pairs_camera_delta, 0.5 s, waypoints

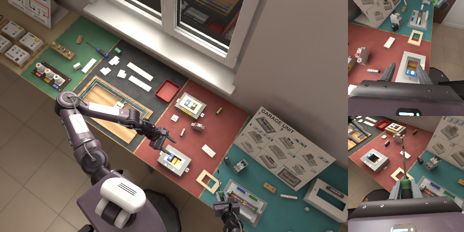R 226 377 1295, -8 -38 92, 99 -10 4, 26. L -14 163 1408, 63 54 56, -40 84 -35, 58. Base. Camera 1508, 1 -38 -92

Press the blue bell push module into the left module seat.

R: position x=+0 y=+0 z=+0 grip=-26 | L: position x=+3 y=-37 z=-12 rotation rx=-0.1 ry=-3.7 rz=-9.5 | base forward=+0 left=+0 turn_left=+0.0
